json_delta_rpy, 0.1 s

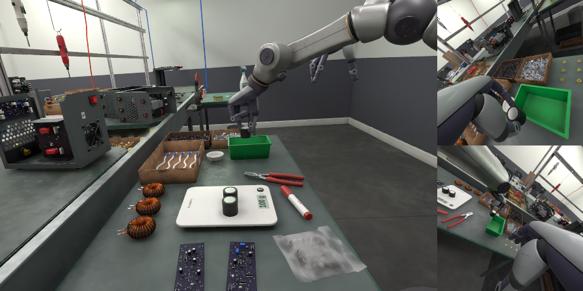R 532 0 265, 0 0 -100, 95 31 0, 106, tips 16 -12 136, 28 115 137, 5 116 138, -18 116 134. L 766 221 125, 0 1 -100, -99 14 0, 8, tips 16 -28 137, 24 -73 138, 6 -31 82, -11 -27 72. Camera 394 937 339, 53 -79 -32, -84 -54 -6

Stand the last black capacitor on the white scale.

{"left": {"position": {"x": -7.0, "y": 22.4, "z": -0.3}, "rotation": {"roll": -0.2, "pitch": 0.1, "yaw": 1.3}, "grip": 0.00, "ring": {"ring_x": 0.0, "ring_y": -0.9, "ring_z": -1.2}}}
